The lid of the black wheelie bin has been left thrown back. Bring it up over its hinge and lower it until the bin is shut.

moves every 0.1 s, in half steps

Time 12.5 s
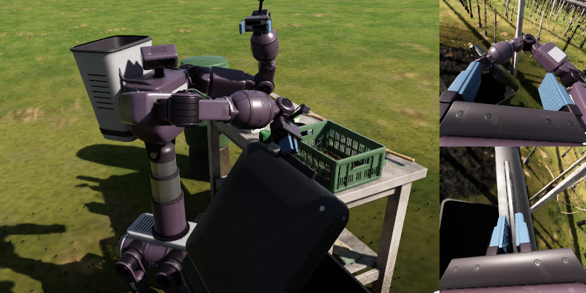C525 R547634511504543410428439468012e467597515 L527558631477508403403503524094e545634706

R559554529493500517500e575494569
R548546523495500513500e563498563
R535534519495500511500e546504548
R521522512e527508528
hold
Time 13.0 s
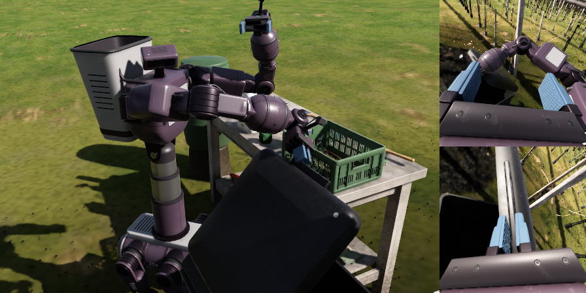C525 R557644516500540408434431470012e481597529 L527558631477508403403503524094e545634706

R501500504498500501500
R500498503
hold
hold
hold
R500496503e499504498 L498498501e503500498
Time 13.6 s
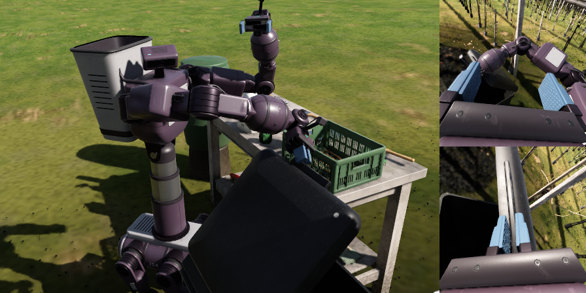C525 R557644516500539408434431470012e481597529 L527558631477508403403503524094e545634706

Re498508497 Le507500495
Re498508497 Le508500494
R500494503e497508495 Le507498493
Re495510493 L497496502e509500491
Re497512492 L497496502e510500490
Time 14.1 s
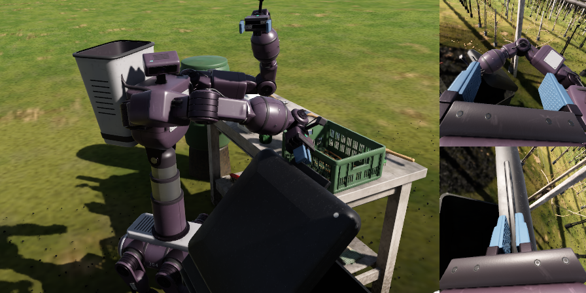C525 R557644516500539408434431470012e480600528 L527558631477508403403503524094e547634705

R500494503e498514494 Le513500491
Re499514491 L500498503e515500490
Re499516488 Le516500489
Re499518488 Le517500486
Re501518487 Le517500486
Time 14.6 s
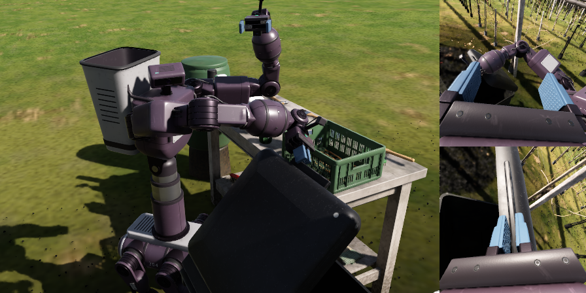C525 R557644516500539408434431470012e480605525 L527558631477509403403503524094e551635702

Re502518486 L497498502e518500487
Re503522483 Le520500486
Re505524482 Le520500483
Re505522482 L500500503e520500483
Re505522482 Le520500483
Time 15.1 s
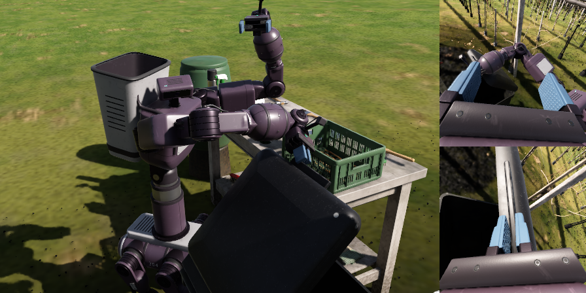C525 R557644516500539408434431471012e481611520 L527558631477509403403503524094e556635698

Re505518487 Le517500486
R502496503e505508494 L498500501e515500487
Re503500498 L500500503e512502489
Re504498499 Le511504492
R502498503e503498500 L503504500e510504493
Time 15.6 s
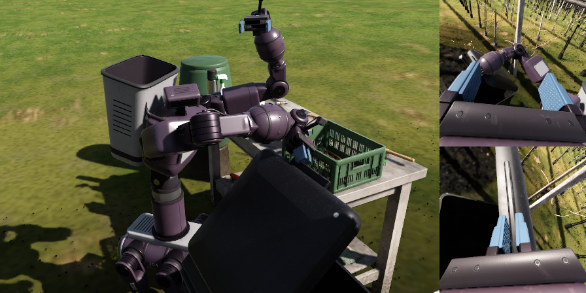C525 R556644516500539408434431470012e482614517 L527558631477508403403503524094e560635695

Le508506494
hold
R501498502
hold
hold
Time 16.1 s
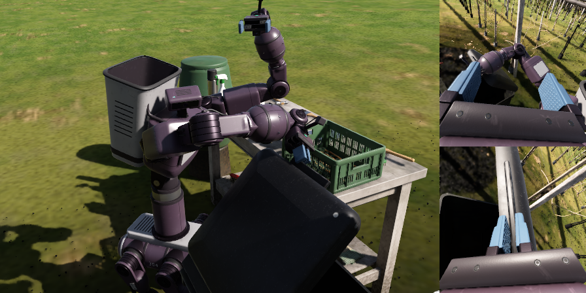C525 R556643516500539408434431470012e481614517 L526558631477508403403504524094e561635694

hold
hold
R513510508498500504500e515492519
R524524513497500507540e527484535
R529532517495500511540e532488539
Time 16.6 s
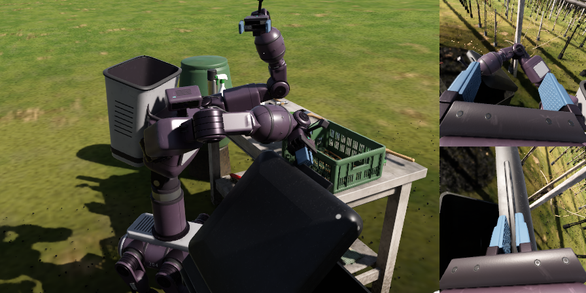C525 R559646517499539408435430471012e484612520 L527558631477508403403503524094e561635694

R531538517495500513540e537494542
R542556522493500515540e555500562
R553578527493500515540e570512576
R557596529495500513540e573538566
R555604523497500509540e568562548
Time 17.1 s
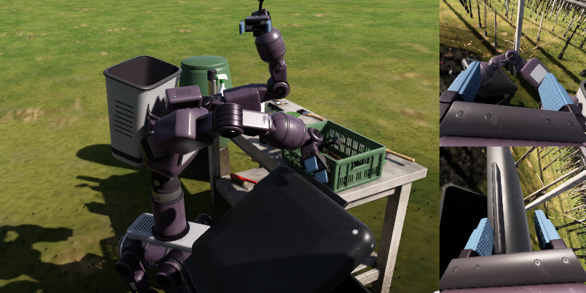C525 R571662523495533406444421475065e499615536 L527558631477508403403503524094e561635694

R546606517498500504529e558572538
R537604515
R533608516
R532616514
R528618509
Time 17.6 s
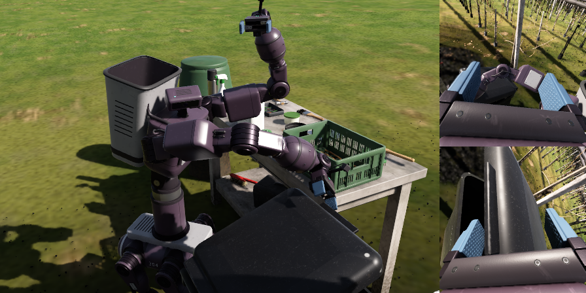C525 R582691528494532406445420476094e512636545 L527558631477508403403503524094e561635694

R523612508
R515606507
R512602506
R508592504
R504578502
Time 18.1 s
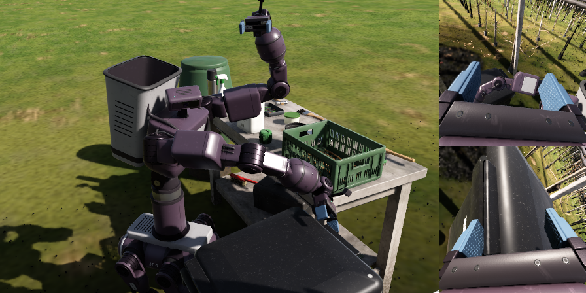C525 R587720530494532406445420476094e518658553 L527559631477508403403503524094e561635694

R500562500
R497550500
R497540500
R496534498
R496526498
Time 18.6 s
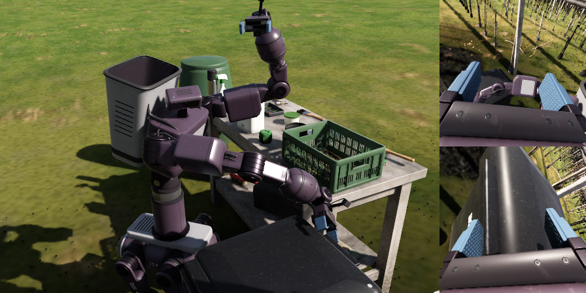C525 R588731530494533406445420476094e519669557 L527558631477508403403503524094e561635694

R496520498
R494520499
R493520497
R493522497
R493520497
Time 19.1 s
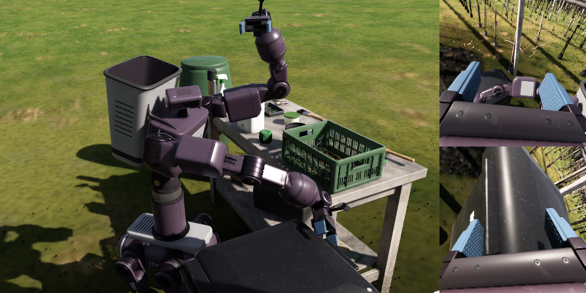C525 R588736530494533406445420476094e519674558 L527558631477508403403503524094e561635694

R493520497
R493520497
hold
hold
hold
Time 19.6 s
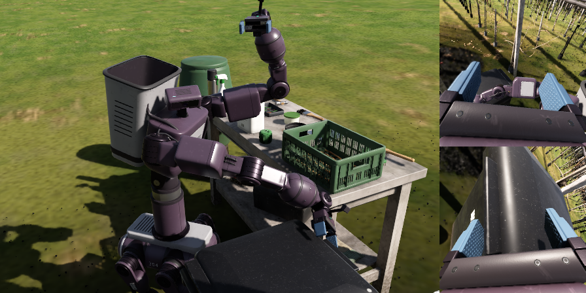C525 R587737530493534406445420475094e518676559 L527559631477508403403503524094e561636694

hold
R502512499498496494500
R511510505502496489500
R520504508503498483500
R527490511504498478500
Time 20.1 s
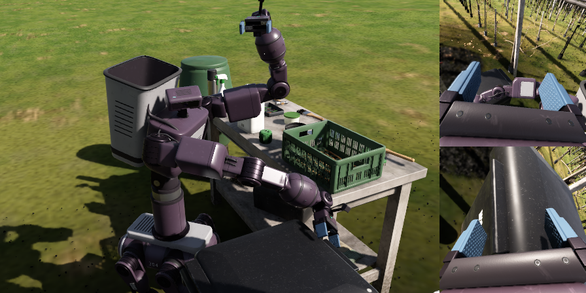C525 R590738531496537407440425472094e519676560 L527559631477508403403503524094e561636694

R529460514508500473500
R521438517511500473500 L497498502
R506422513510500479500
R490412510505500487500
R477406506503500493500
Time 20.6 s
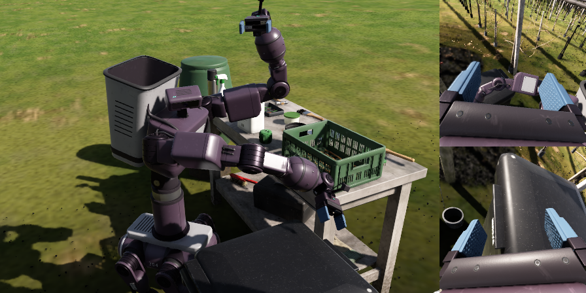C525 R593718535505544410426441467094e518659553 L527558631477508403403503524094e561635694

R471410508
R473426507
R477446506500500500500
R488472504
hold
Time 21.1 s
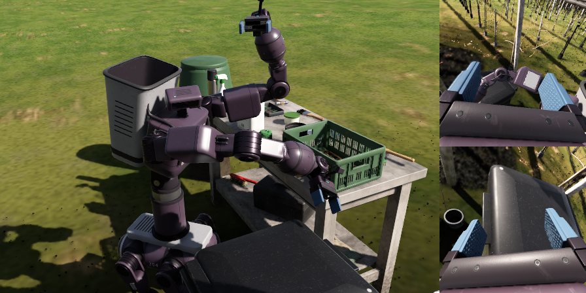C525 R587703537506544411426442466094e515643546 L527558631477508403403503524094e561635694

R499500498
hold
hold
hold
hold
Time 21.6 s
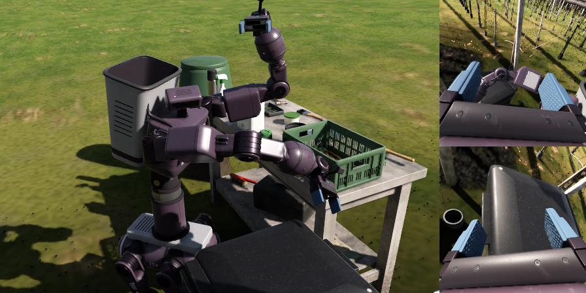C525 R587703537506544410426442466094e514643546 L527558631477508403403503524094e561635694

hold
hold
hold
hold
hold
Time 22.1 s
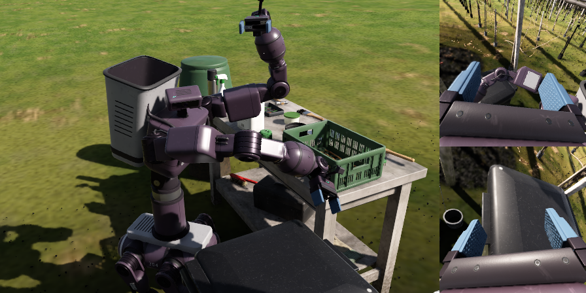C525 R587703537506544410426442466094e514643546 L527558631477508403403503524094e561635694

done
